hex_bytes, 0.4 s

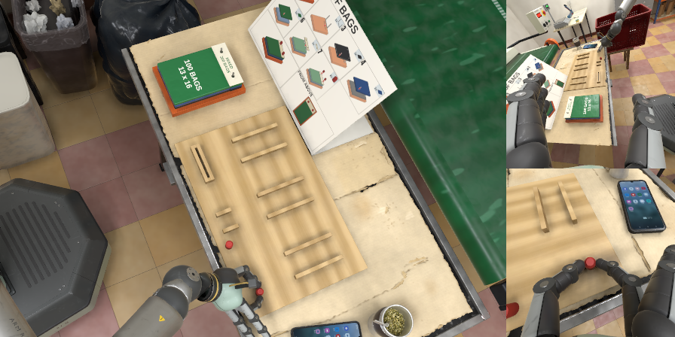R 153 1202 162, 72 69 4, 11 -5 -99, 15, tips 0 -18 145, 23 103 129, 0 15 147, -23 100 132. L -185 884 785, 53 41 -75, -84 35 -40, 126, tips 0 76 145, 23 -74 147, 0 -74 147, -23 -74 147. Base. Camera 2013, 11 93 36, 99 -12 0

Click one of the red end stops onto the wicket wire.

800800800800800800FFF80084F7D280079885980076A7B480079E85F800800800800800800000800800800800800800800800800800800800800800800
